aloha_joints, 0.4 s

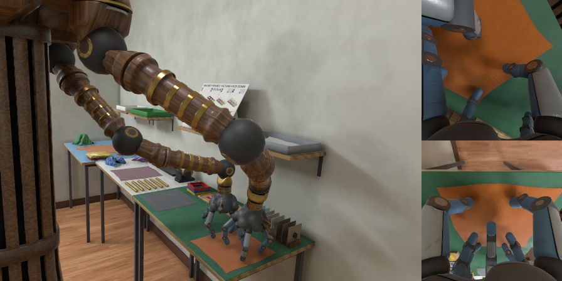R joints 67 66 -120 90 73 -55 -99, 590 -359 29, 2 21 -98, -64 75 15, 112, tips 0 -66 179, 66 0 179, 0 66 179, -66 0 179. L joints -71 49 76 54 -47 -76 11, 604 -218 21, -1 -2 -100, -100 10 0, 73, tips 0 46 179, 144 0 160, 0 -47 179, -144 0 159. Torso joints 461. Base. Camera -209 -1042 627, 65 74 -17, 76 -65 5
[-1.232, 0.848, 1.322, 0.949, -0.825, -1.330, 0.187, 0.37, 0.000, 0.046, 0.179, 0.144, 0.000, 0.160, 0.000, -0.047, 0.179, -0.144, 0.000, 0.159, 1.170, 1.146, -2.094, 1.563, 1.280, -0.961, -1.735, 0.57, 0.000, -0.066, 0.179, 0.066, 0.000, 0.179, 0.000, 0.066, 0.179, -0.066, 0.000, 0.179, 0.461, 0.000, 0.000, 0.000]

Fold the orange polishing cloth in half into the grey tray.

[-1.229, 0.845, 1.321, 0.942, -0.823, -1.323, 0.189, 0.38, 0.000, 0.046, 0.179, 0.146, 0.000, 0.157, 0.000, -0.047, 0.179, -0.147, 0.000, 0.157, 1.169, 1.143, -2.095, 1.559, 1.276, -0.960, -1.735, 0.57, 0.000, -0.066, 0.179, 0.066, 0.000, 0.179, 0.000, 0.066, 0.179, -0.066, 0.000, 0.179, 0.461, 0.000, 0.000, 0.000]
